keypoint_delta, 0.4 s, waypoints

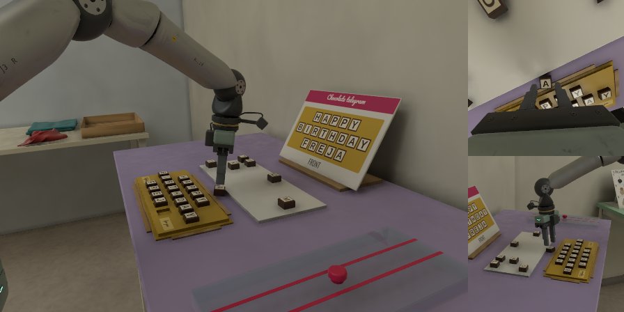R -44 273 780, -14 99 -4, 0 -4 -100, 36. Camera 322, -1 27 96, 100 4 0

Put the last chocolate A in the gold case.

R495526499502499500503500500
